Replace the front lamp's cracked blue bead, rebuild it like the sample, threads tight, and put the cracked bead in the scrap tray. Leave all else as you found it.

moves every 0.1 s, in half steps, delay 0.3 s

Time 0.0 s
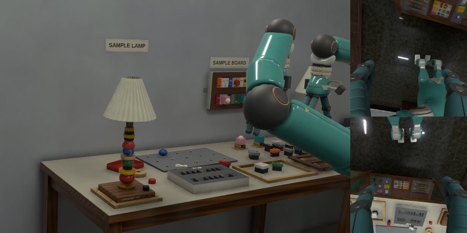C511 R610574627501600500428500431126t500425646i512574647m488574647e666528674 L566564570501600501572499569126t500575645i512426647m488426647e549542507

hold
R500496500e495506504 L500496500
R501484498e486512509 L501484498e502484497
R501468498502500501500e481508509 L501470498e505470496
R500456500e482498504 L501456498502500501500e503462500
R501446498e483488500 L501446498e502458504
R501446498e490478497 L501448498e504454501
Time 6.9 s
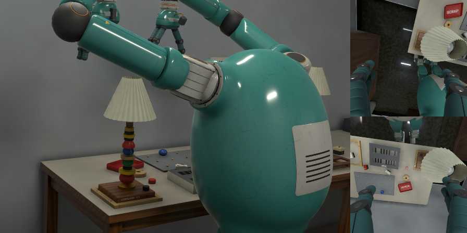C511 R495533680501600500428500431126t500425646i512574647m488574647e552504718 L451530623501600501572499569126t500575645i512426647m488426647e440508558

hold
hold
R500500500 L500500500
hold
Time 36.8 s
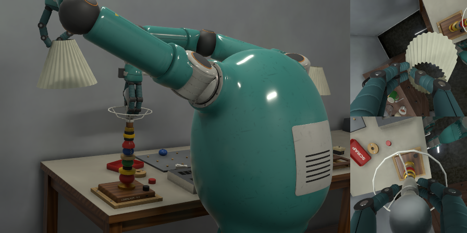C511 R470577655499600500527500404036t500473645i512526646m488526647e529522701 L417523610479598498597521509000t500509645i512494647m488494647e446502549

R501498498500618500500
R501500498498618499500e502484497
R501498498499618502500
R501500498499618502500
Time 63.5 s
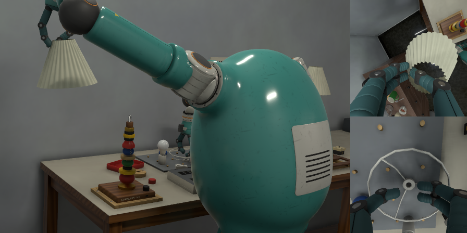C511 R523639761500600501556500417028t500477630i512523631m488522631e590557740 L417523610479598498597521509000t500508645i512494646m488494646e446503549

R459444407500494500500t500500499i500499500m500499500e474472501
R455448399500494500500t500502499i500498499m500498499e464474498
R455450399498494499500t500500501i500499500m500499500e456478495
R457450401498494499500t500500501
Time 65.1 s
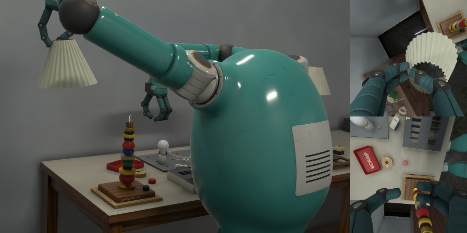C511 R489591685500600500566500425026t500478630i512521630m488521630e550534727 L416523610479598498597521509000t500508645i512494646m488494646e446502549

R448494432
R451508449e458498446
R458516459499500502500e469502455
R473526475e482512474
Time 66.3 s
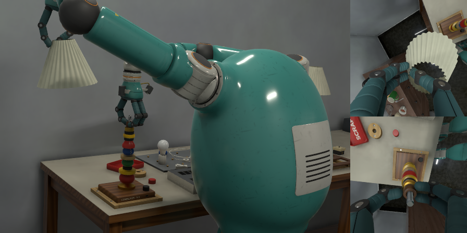C511 R469591655500600500569500427020t500481630i512518630m488518630e527533702 L417523610479598498597521509000t500508645i512494646m488494646e446502549

Rt500500498i500499499m500499499
Rt500503497i500498498m500498498
Ri500496498m500496498
Ri500497498
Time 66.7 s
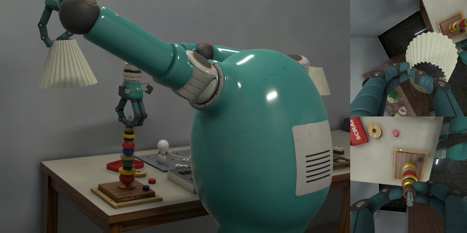C511 R470591655500600500569500427016t500482630i512515631m488515631e527533702 L417523610479598498597521509000t500508645i512494646m488494646e446502549

Rt500504499i500495498m500495498
hold
hold
R499486502
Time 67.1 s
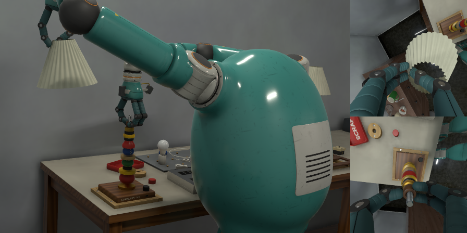C511 R470591655500600500569500427015t500483628i512515630m488515630e527533702 L417523610479598498597521509000t500508645i512494646m488494646e446502549

R499470502
R499452502
R500440503
R505436514500504500500
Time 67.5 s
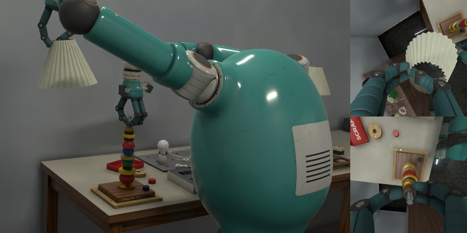C511 R470590655500600500569500427014t500484629i512515631m488515631e527533702 L417523610479598498597521509000t500508645i512494646m488494646e446502549

R511442528500508500500
R521466553500514500500
R528492573500520500500e541494555
R530518577498522499500e544508558
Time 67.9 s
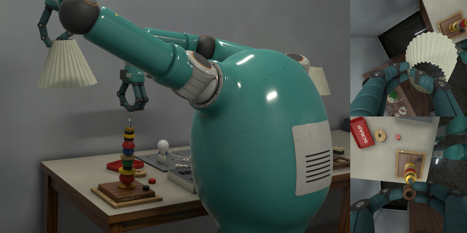C511 R470578656500600500568500427014t500484629i512514631m488515631e528527702 L416523610479598498597521509000t500508645i512494646m488494646e446502549

R527534567498520499500e540518550
R520540550500522500500
R514546538501526498500
R515560541501530498500
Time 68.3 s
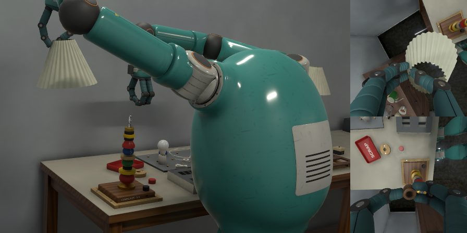C511 R475575670500600500558500418014t500484629i512514631m488515631e536525713 L417523610479598498597521509000t500508645i512494646m488494646e446502549

R518576553500530500500
R524588562500532500500
R526594566499536502500
R526598569499536502500
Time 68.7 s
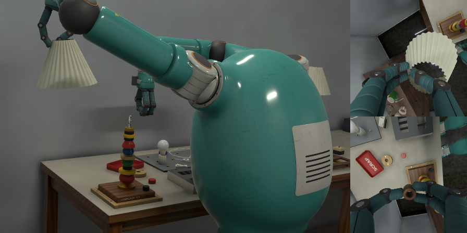C511 R480588682500600500538500408014t500484629i512514631m488515631e542531720 L416523610479598498597521509000t500508645i512494646m488494646e446502549

R526598569500536500500e544546528
R526594566500536500500e539542521
R523586559500534500500e535542516
R517568548500530500500
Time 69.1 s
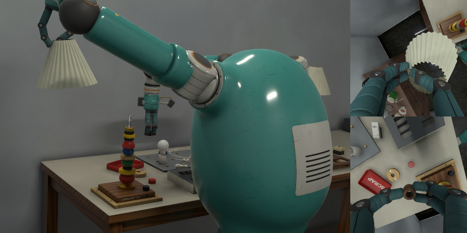C511 R485609696500600500513500401014t500484629i512514631m488515631e551543728 L417523610479598498597521509000t500508645i512494646m488494646e446502549

R512550534500526500500
R508542526502520501500
R509546522502514501500
R509558522
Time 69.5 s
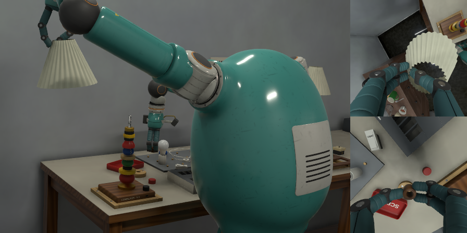C511 R490626708500600500489500401014t500484629i512514631m488515631e559552731 L417523610479598498597521509000t500508645i512494646m488494646e446502549

R506570519
R504564511
R502548504
R500532500
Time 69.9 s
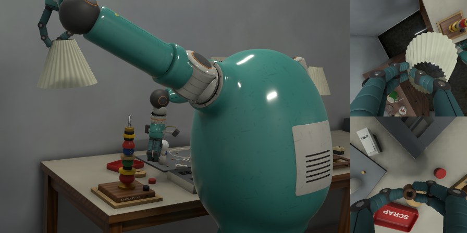C511 R492635712500600500480500402014t500484629i512514631m488515631e561558731 L417523610479598498597521509000t500508645i512494646m488494646e446502549

R500522500
R500514500
R500514500t500503499i500497498m500496498
Rt500501500i500499500m500499500
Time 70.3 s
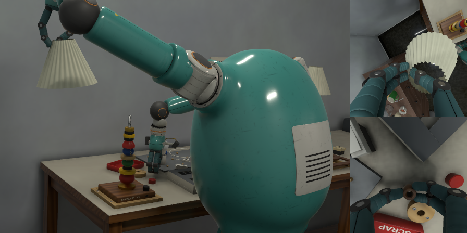C511 R493647714500600500480500402014t500484629i512514631m488515631e561564730 L417523610479598498597521509000t500508645i512494646m488494646e446502549

R500504500t500499500i500501500m500501500
Rt500498500i500502500m500502500
Rt500496500i500504500m500504500
Rt500495500i500505500m500505500
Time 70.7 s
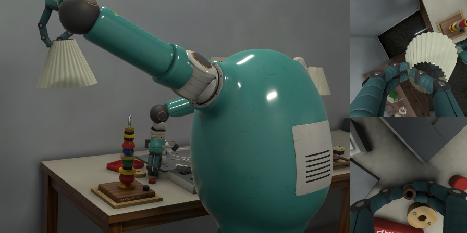C511 R493649714500600500480500402014t500483629i512515631m488515631e561566729 L416523610479598498597521509000t500508645i512494646m488494646e446502549

Rt500497500i500505500
hold
hold
hold
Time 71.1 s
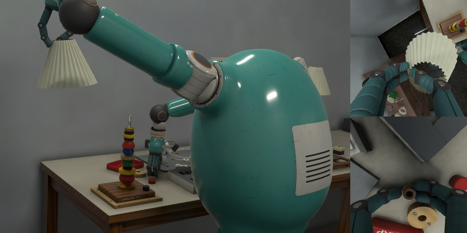C511 R493649714500600500480500402023t500479629i512519631m488519631e561566729 L416523610479598498597521509000t500508645i512494646m488494646e446502549

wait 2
R500480500t500499501
R498456499e500470510
R496436492
R495430484498504499500t500497500i500503500m500504500
R494444481498528499500t500497500
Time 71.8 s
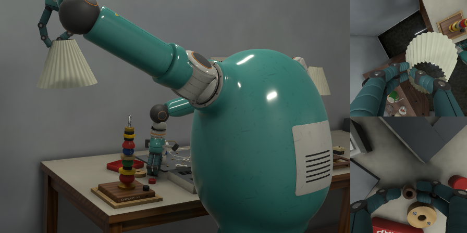C511 R493648714500600500480500402026t500478629i512521631m488521631e561565729 L416523610479598498597521509000t500508645i512494646m488494646e446502549

R495462484500554500500i500503500
R493468482500566500500
R489464477498568499500
R488452466497580500500e484480495
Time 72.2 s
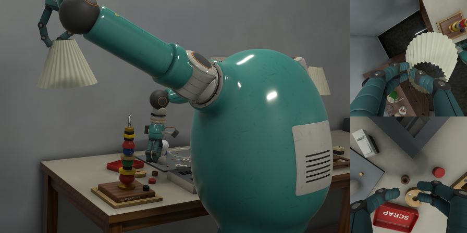C511 R491635711500600500472500404031t500476630i512523631m488523631e561558731 L417523610479598498597521509000t500508645i512494646m488494646e446502549

R485440459499594502500e479474495
R483434455500602500500e474474491
R485434454498604499500
R483432455498604499500
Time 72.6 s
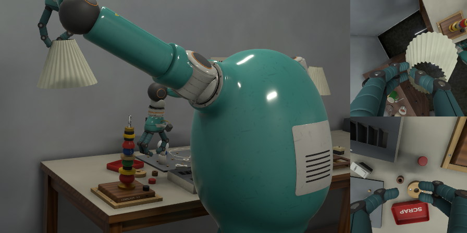C511 R489626706500600500427500432033t500474630i512525631m488525631e559555731 L416523610479598498597521509000t500508645i512494646m488494646e446502549

R483432455498604499500
R483434452497604500500
R482434454499604502500e470466480
R483434455500604500500e467462478
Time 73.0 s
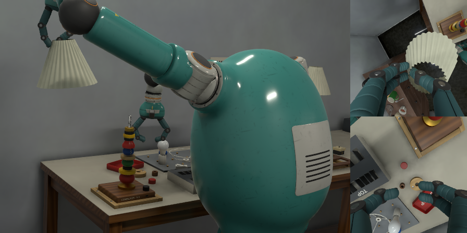C511 R486611696500600500400500501033t500474630i512525631m488525631e553550728 L416523610479598498597521509000t500508645i512494646m488494646e446503549

R483434455498604499500e468464476
R484440458497600500500
R486444462500596500500
R488456469498596499500
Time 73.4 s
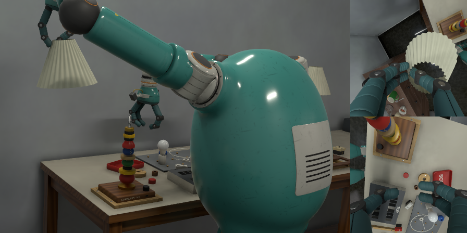C511 R482597686500600501429499571033t500474630i512525631m488525631e546543724 L417523610479598498597521509000t500508645i512494646m488494646e446502549

R490468473497592500500
R487470463500560500500
R481468449500524500500
R474476431500506500500
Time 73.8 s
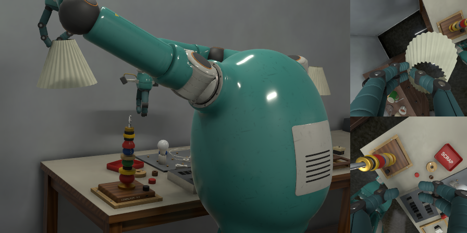C511 R479585678500600500495500600033t500474630i512525631m488525631e540537718 L417523610479598498597521509000t500508645i512494646m488494646e446503549

R470490423
R472510430e462494447
R477528443
R487542468
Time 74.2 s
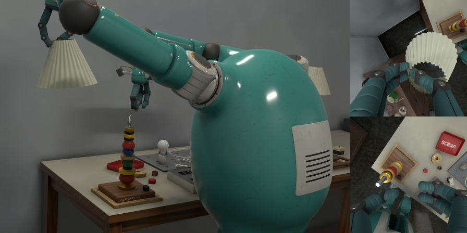C511 R475579669500600500523500597033t500474630i512525631m488525631e533533711 L417523610479598498597521509000t500508645i512494646m488494646e446503549

R496550489
R500550500
R500544500
R501534498
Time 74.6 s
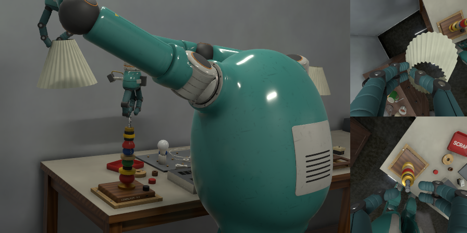C511 R470584655500600500523500597033t500474630i512525631m488525631e527534702 L416523610479598498597521509000t500508645i512494646m488494646e446503549

R500524500t500506500i500495500m500495500
Rt500507500
R500504500i500495500m500494500
Rt500499500i500494500m500494500
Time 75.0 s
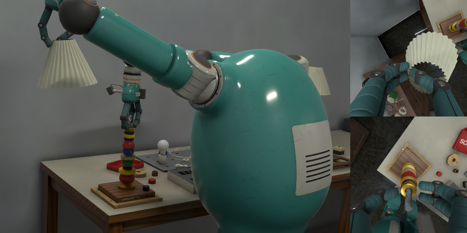C511 R470593655500600500523500597033t500474630i512525631m488525631e527540702 L416523610479598498597521509000t500508645i512494646m488494646e446503549

Ri500494499m500494499
Rt500501498i500497498m500497498
Rt500511494i500493496m500493496
Rt500518489i500488493m500488493
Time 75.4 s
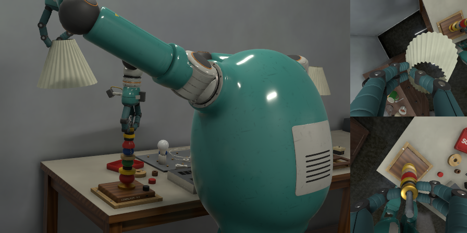C511 R470595654500600500522500597024t500479630i512520631m488520631e527541702 L417523610479598498597521509000t500508645i512494646m488494646e446503549

Rt500519488i500487492m500486492
Rt500519489i500485492m500484492
hold
Ri500484493
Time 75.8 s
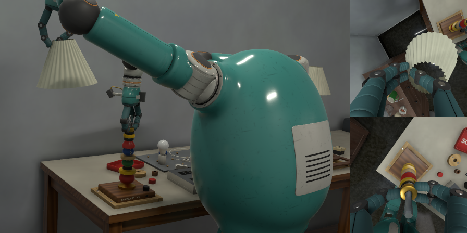C511 R470595655500600500523500597020t500480629i512517630m488517630e527541702 L416523610479598498597521509000t500508645i512494646m488494646e446503549

hold
hold
hold
hold
hold
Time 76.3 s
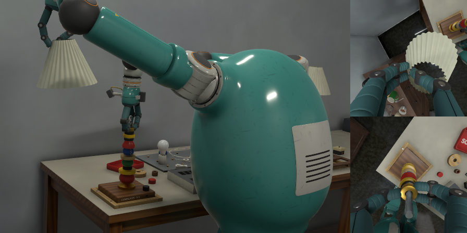C511 R470595655500600500522500597019t500480629i512517630m488517630e527541702 L417523610479598498597521509000t500508645i512494646m488494646e446503549

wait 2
R499500502500494500500
R499500502500488500500
R499500502500480500500
R499500502500468500500
R499498502498452499500
R499498502498434499500
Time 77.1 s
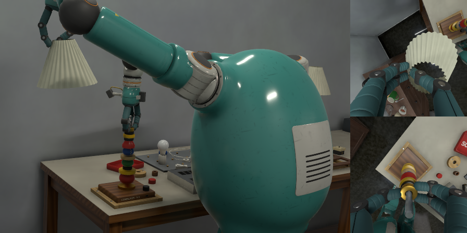C511 R470595655500600501517499599019t500480629i512517630m488517630e527541702 L417523610479598498597521509000t500508645i512494646m488494646e446503549

R500500500500414500500e502492504
R500500500500398500500
R499498502500390500500
R500498500500388500500
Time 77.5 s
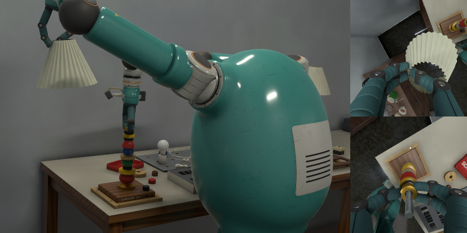C511 R470595655500600500476500597019t500480629i512517630m488516630e527541702 L417523610479598498597521509000t500508645i512494646m488494646e446503549

R500498500500390500500
R500498500500390500500e502494501
R500498500500390500500
R500498500500390500500
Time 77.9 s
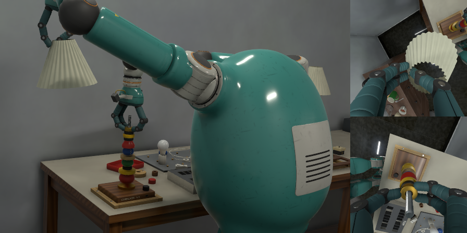C511 R470595655500600500413500550019t500480629i512517630m488516630e527540702 L416523610479598498597521509000t500508645i512494646m488494646e446503549

R500500500501390498500
R500498500501390498500
R500498500500390500500e500494500
R500498500500388500500t500518490i500485491
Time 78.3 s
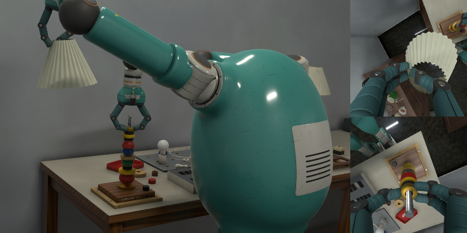C511 R470595655500600500404499471019t500480629i512517630m488516630e527540703 L417523610479598498597521509000t500508645i512494646m488494646e446503549

R499498502502388501500
R499498502502390501500
R500498500502390501500
R500498500503390500500e500492497
